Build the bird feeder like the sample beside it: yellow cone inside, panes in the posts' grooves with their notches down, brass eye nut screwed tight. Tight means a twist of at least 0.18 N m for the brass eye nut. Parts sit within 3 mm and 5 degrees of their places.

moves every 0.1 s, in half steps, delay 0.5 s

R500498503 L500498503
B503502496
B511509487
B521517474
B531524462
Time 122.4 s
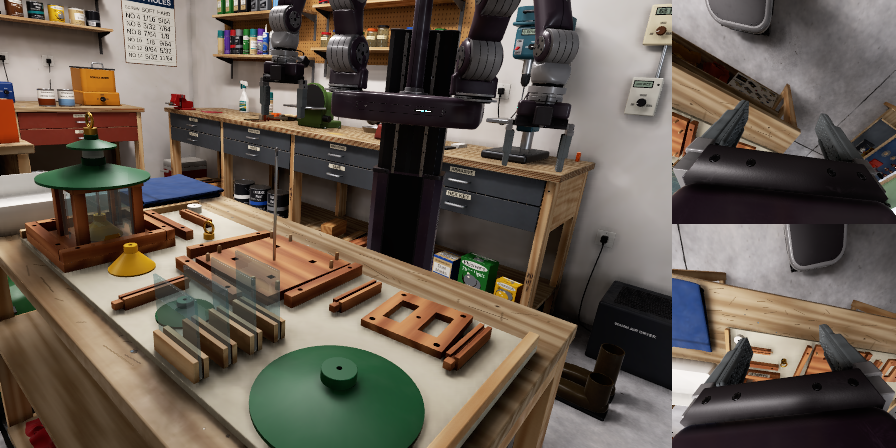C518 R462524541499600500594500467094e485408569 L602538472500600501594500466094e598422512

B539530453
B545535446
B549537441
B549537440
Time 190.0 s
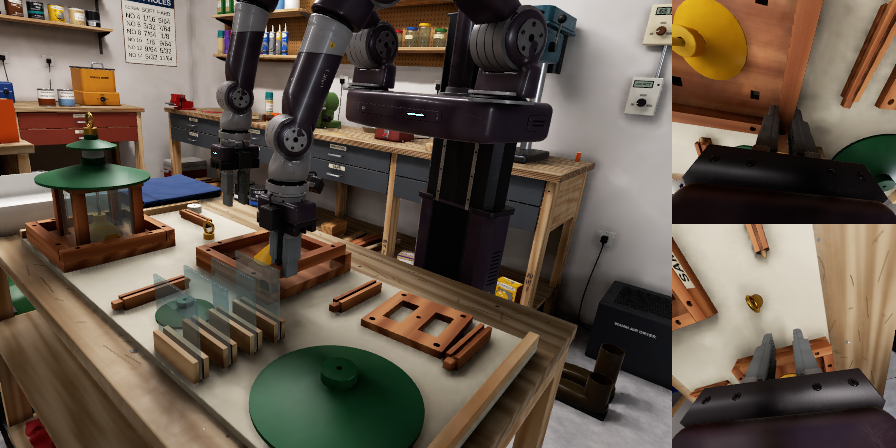C518 R443570482499600499574501568027e464447497 L481582419500600500576500435018e510462431

L501508501
L503510500
L503510500
L501508501
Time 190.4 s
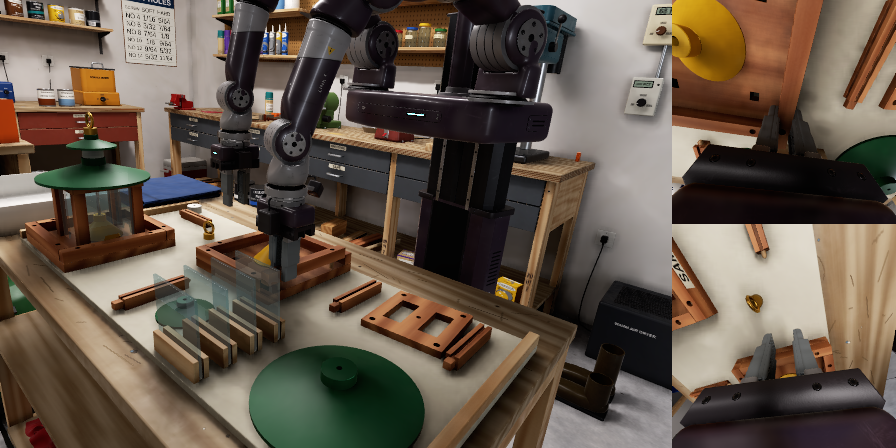C518 R443570482499600499574501568027e464447497 L481584419500600500575500434018e510464431

L501506501
hold
hold
L503498500500500500510
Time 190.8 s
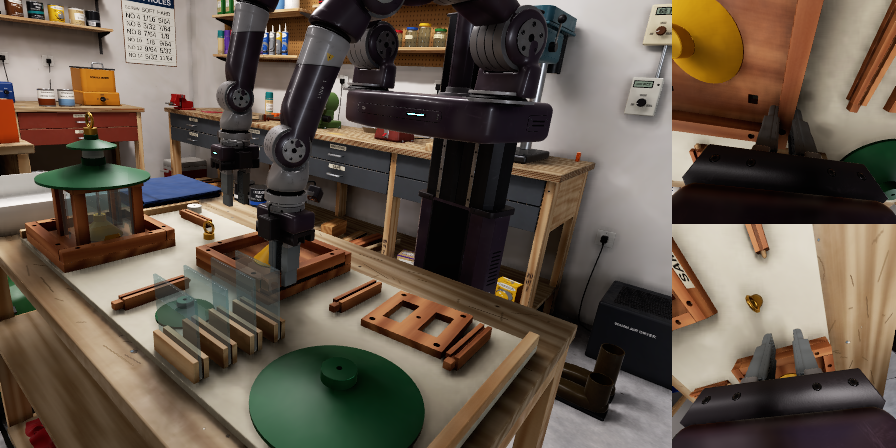C518 R443570482499600499574501568027e464447497 L481587419500600500575500434018e509467431

L503498500500500500509
hold
L501498501
hold
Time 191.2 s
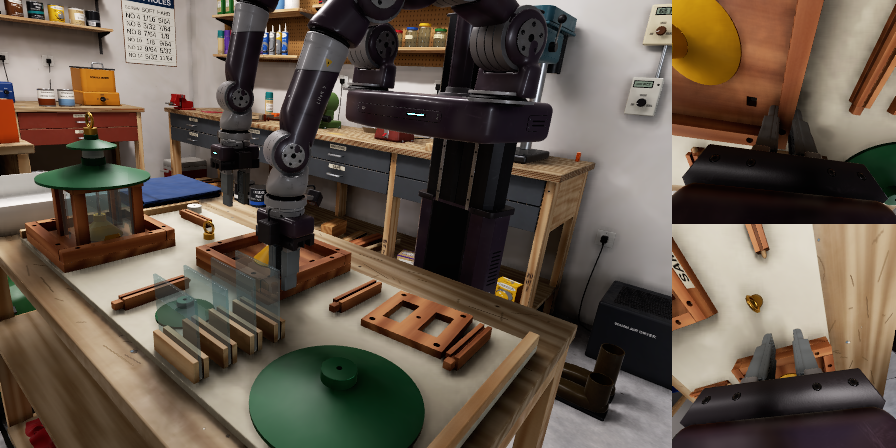C518 R443570482499600499574501568027e464447497 L481588419501600500575500434018e509468431

hold
R491502511503500503500 L503488500
R476506524505498506507 L503476500
R457508542512496513500 L503464500500502500500
R439510558520494522500 L503456500
R420510573530490532500 L516454494500506500500
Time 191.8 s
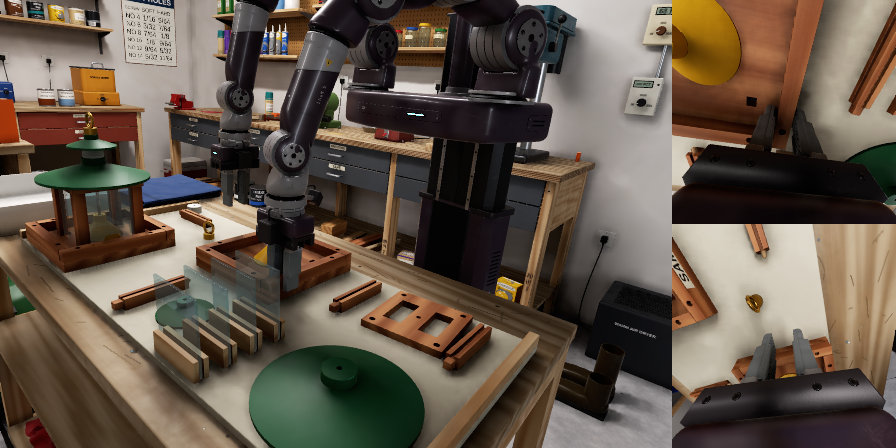C518 R443570482499600499574501568027e464447497 L481588419501600501575500434027e509468431

R404510585539486543500 L532458482500510500500
R404510582538488541500 L551466467500514500500
R418514567531492534500 L566478456500520500500
R441524548519494521500e501562518 L567486455500520500500e519488477
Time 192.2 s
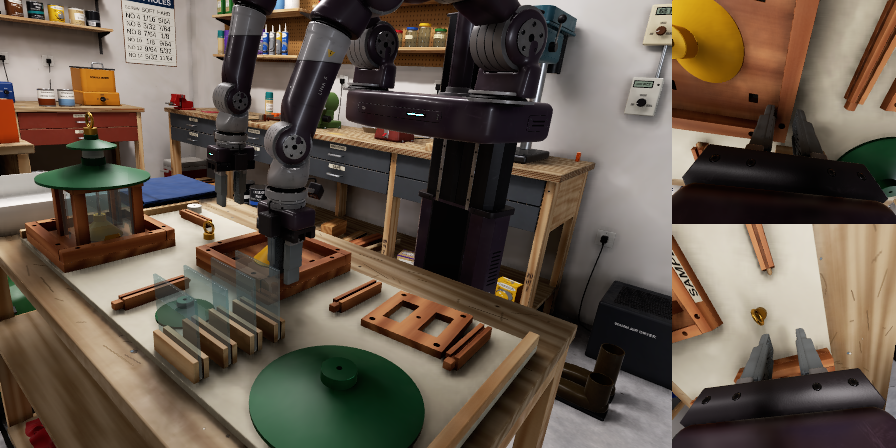C518 R436572489492600506572502569034e462451500 L481583419500600500575500434027e510461431

R462530535509498510500 L563490459500516500500
R479528522 L552490468500512500500
R488518511 L542490475
R496510504 L530492483499504499500
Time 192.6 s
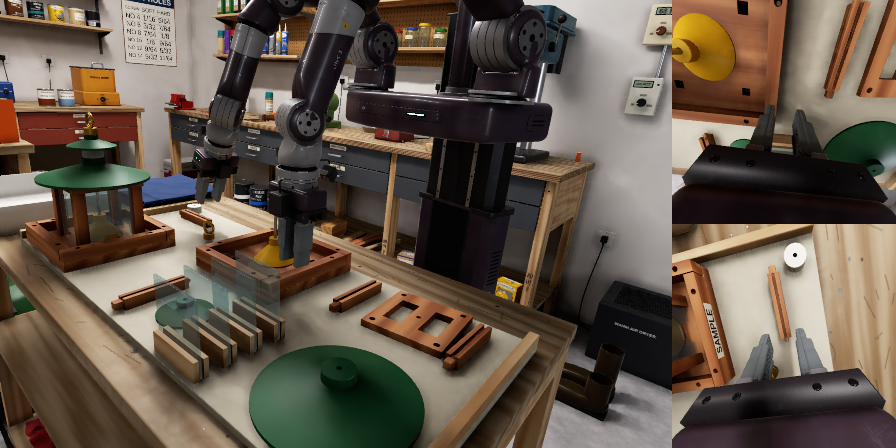C518 R419575505469591526566501575034e464460505 L487575415500600500570500429027e515454428

L520494490
L509496495
hold
R501498501 L503498500
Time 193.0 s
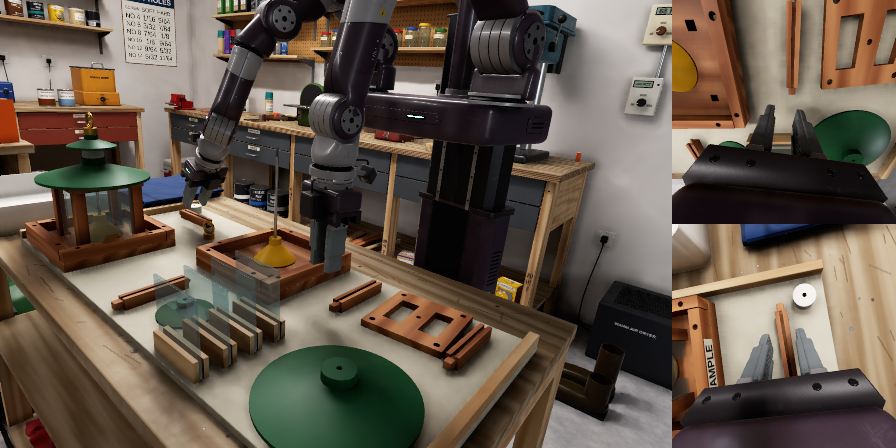C518 R409581513461586533565500576034e463471508 L500572406499600501561501420027e522450421

hold
hold
R498508504501500501500
R494518508
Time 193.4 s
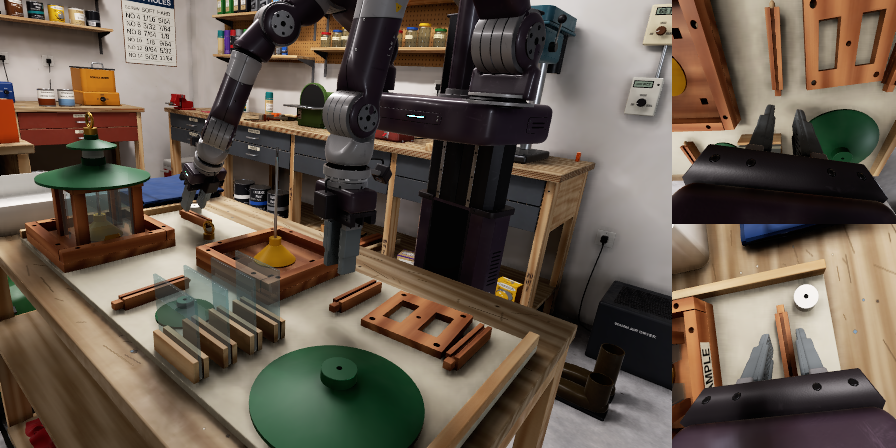C518 R408582513460585533565500576034e462473508 L504571403500600500559500419027e525449419

R488524511
R487526512
R491520511
R495512507
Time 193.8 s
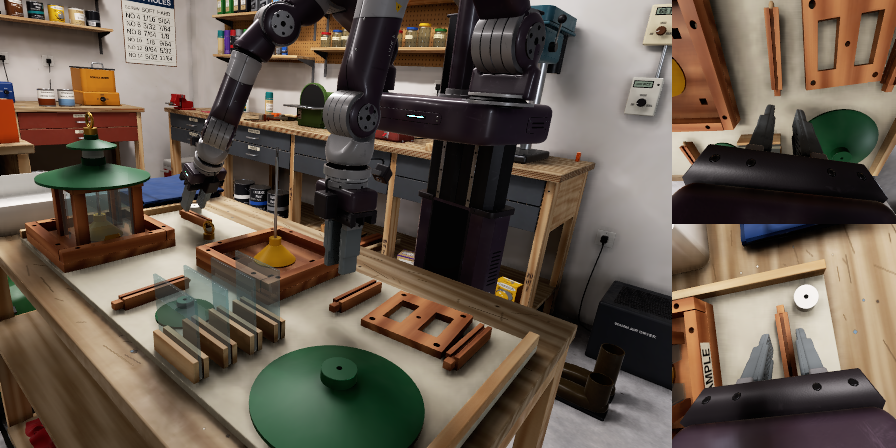C518 R408583514460585534565500576034e462474508 L504571403500600500559500419027e525448419

R500504503
hold
hold
R501498501500500500466
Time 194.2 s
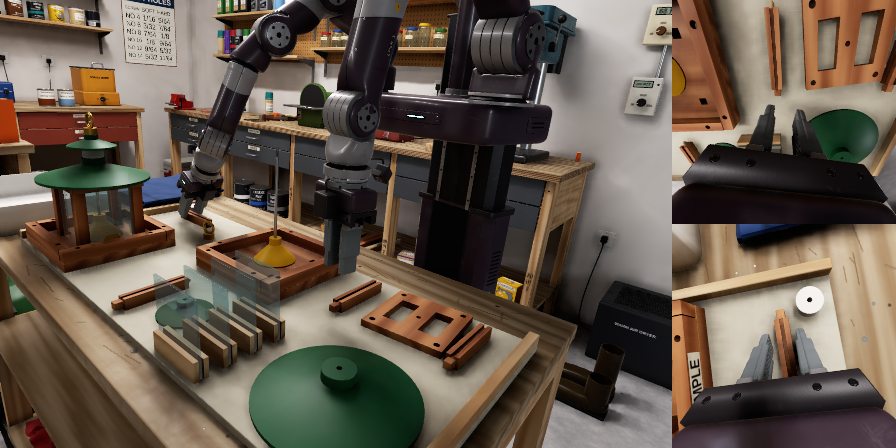C518 R405589516460585534565500576034e460479510 L504571403500600500559500419027e525448419

hold
hold
hold
hold
hold
